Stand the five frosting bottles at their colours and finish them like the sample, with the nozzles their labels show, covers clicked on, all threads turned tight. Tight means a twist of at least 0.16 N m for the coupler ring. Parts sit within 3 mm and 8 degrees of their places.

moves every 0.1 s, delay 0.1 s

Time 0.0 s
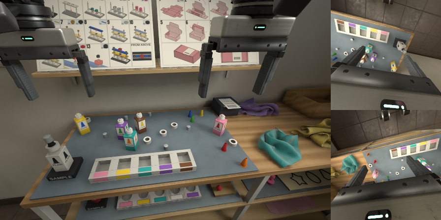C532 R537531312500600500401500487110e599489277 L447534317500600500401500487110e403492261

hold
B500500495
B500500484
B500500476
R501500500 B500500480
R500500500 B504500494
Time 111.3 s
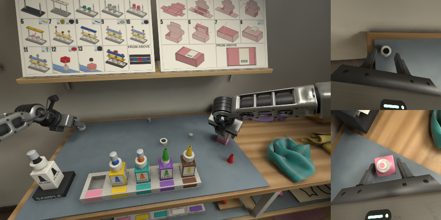C532 R570601362538583541574500432060e600526297 L396603379508574566599500488050e395552271

hold
R500500500
R500500500500500500497
R499500500
R499499500
R499495499
R497484496
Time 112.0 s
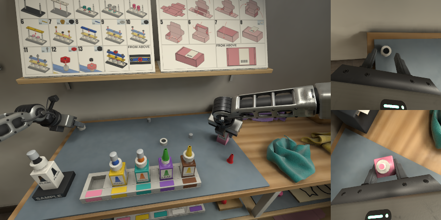C532 R570601362538583541574500432041e600526297 L396603379508574566599500488050e395552271

R492472493501500500500
R480463488501497500500
R467460483501494501500
R456464479501493501500e488480502
R450471478501492501500e481481506
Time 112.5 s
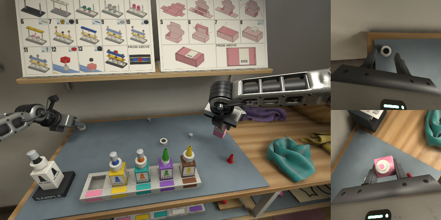C532 R556582354533583545578502438041e598517296 L397603379508574566599500488050e395552271

R447476478501490501500e477483508
R446477478502490501500e474484509
R446478477502489501500e471485509
R445478477502489501500e469486508
R445478478502488502500e467485506
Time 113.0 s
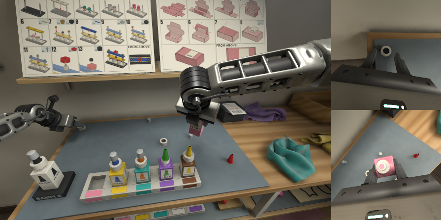C532 R527570342522581553589505455041e584509300 L396603379508574566599500488050e395552271

R445478478502488502500e466485504
R445477477502488501500e464485502
R445478477503488501500e462486500
R445477477503488501500
R445478477503488501500
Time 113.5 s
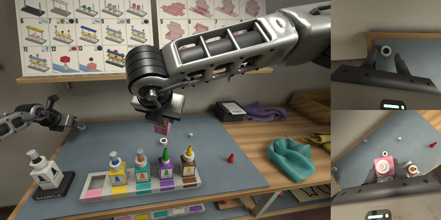C532 R497557329508579561597509476041e563500301 L397603379508574566599500488050e395552271

R445477477503488501500
R446478477503488501500
R446478477503489501500
R445479477503489501500
R446490477503490501500
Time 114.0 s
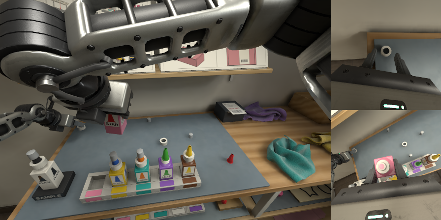C532 R470546318495576565599510496041e545496297 L396603379508574566599500488050e395552271

R450506478503490501500e460503487
R464530485502491501500e471510494
R481550493502493501500e482519503
R494561498502494501500
R499562499
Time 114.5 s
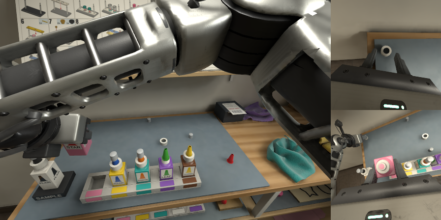C532 R450564310483573566599511513041e526503294 L397603379508574566599500488050e395552271

R500559500
R500554499500499500500
R501543500e492527506
R501530500e497526507
R501516500e500517505
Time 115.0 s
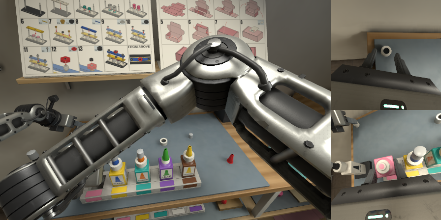C532 R450589310482573566598511515041e521516297 L396603379508574566599500488050e395552271

hold
hold
hold
R500502500
R501505500e501509503
R503505498e502512504
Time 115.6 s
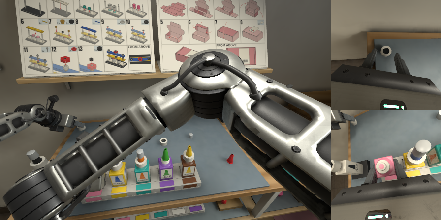C532 R451592310482572566598511515041e521522298 L397603379508574566599500488050e395552271

R505503496e504509504
R504503496500500499500e502505502
R501505498498500498500
R499509501495500495500
R497511503492500492500
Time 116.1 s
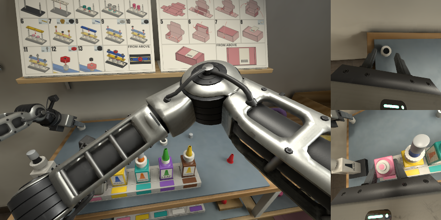C532 R452593309482573566598511515041e522524299 L397603379508574566599500488050e395552271

R497512503491500491500
R497511503491500492500
R498507502
R499503501498500499512
R500500501500500500500
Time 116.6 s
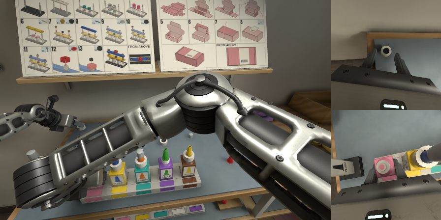C532 R450599310492583555599500514044e519529299 L397603379508574566599500488050e395552271

hold
hold
R500499498
R501494487
R504486473
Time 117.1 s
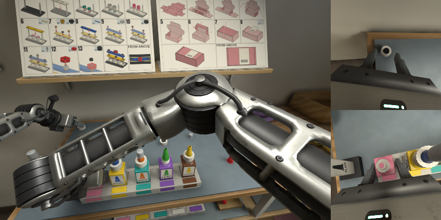C532 R450598308492583555599500514053e519528298 L396603379508574566599500488050e395552271

R508478459
R514473453499500500497
R528471461498500499500
R543472476497501499500
R553477497497501499500
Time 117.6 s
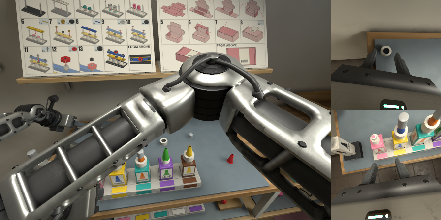C532 R460586289492584554599500514050e520521298 L397603379508574566599500488050e395552271

R558482513496500499497
R560485520496500499500
R560487522496500499500
R560487523496501499500e576493504
R560486523495501499496e579495495
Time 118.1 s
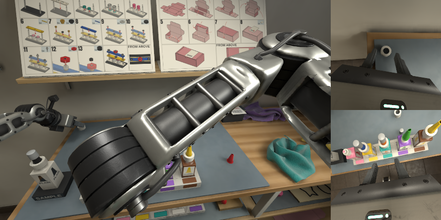C532 R494575298493588548599501514047e560514307 L397603379508574566599500488050e395552271

R560486522495500499500e581501487
R560487522496500499500e579505478
R560487522496500498500e575507470
R559487522496500499495e568511462
R559486522496501499500
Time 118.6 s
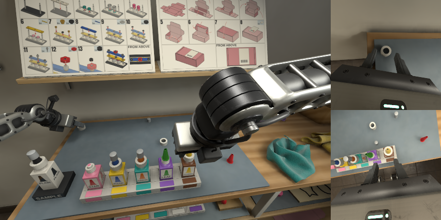C532 R526568310494591540599500514038e602517293 L396603379508574566599500488050e395552271

R559486522496501499500
R559487522496500499500
R558490522496500499497
R555503523497500499500
R549519524497500498500
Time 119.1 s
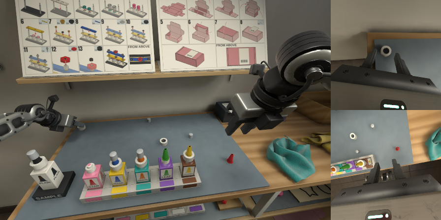C532 R558563322494594534599501514035e623526271 L396603379508574566599500488050e395552271

R532539520
R514554515498500499500e503512496
R504560511e499509503
R500557509
R498546507
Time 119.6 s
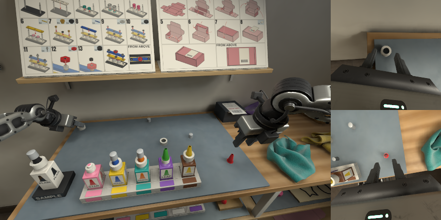C532 R567590330496595530599500513035e625533268 L397603379508574566599500488050e395552271

R498532505
R498517502
hold
hold
hold
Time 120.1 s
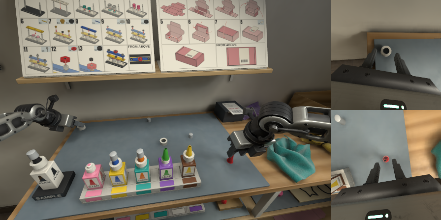C532 R566599331496595530599500514035e624535270 L396603379508574566599500488050e395552271

R500513504
R499526508
R499526507
R499516504501500501500
R500507502
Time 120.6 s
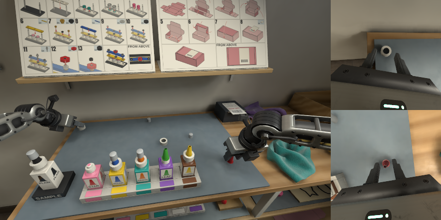C532 R566608334496595530599500514035e623537273 L396603379508574566599500488050e395552271

R500503501500500500480
hold
R501500500
R501500500
R499500500
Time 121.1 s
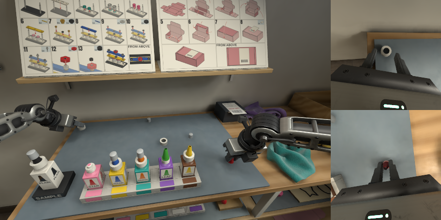C532 R566609334496595531599500513017e623538273 L396603379508574566599500488050e395552271

R499499500500500500497
R500495500
R500482500
R500468500
R500453500
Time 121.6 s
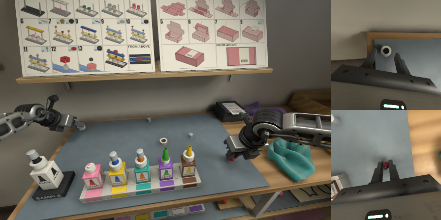C532 R566604334495595531599500514017e623537273 L396603379508574566599500488050e395552271

R499442500500499500500e502483495
R494438499500496500500
R486440497500493500500
R469451493500490500500
R453464490500489500500
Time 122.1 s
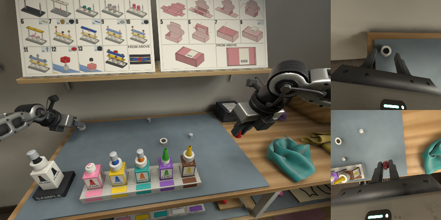C532 R562573333493595531598501521017e623530272 L396603379508574566599500488050e395552271

R442479488499488499500e474481533
R437489487499488500500e467480535
R435494487500487500500
R436494486500486500500
R436494486500486501500
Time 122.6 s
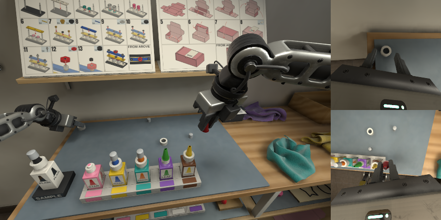C532 R526564325486595528589500546017e603518293 L397603379508574566599500488050e395552271

R435495486500486501500
R435495486500486501500e448488523
R436494486500486500500
R436494486500486500500
R436494486500486501500
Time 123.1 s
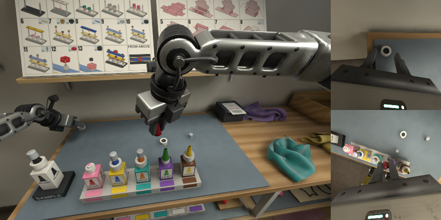C532 R490561318480595523574500567017e574513305 L396603379508574566599500488050e395552271

R436494486500487501500
R436496486500488501500
R437502486501489501500
R441512488501490501500
R457530491500492500500
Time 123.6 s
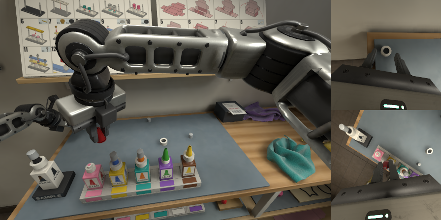C532 R456561310475595518557500582017e542514305 L397603379508574566599500488050e395552271

R475544495500494500500
R490543499
R498532501
R500517501
hold
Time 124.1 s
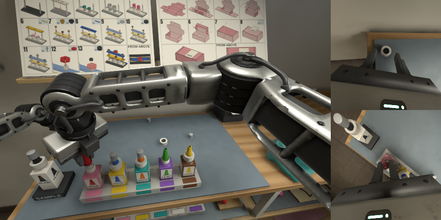C532 R449579309474595516553500585017e536522305 L397603379508574566599500488050e395552271

R501501500
hold
R500501501
R500504501
R501507501 L500501501
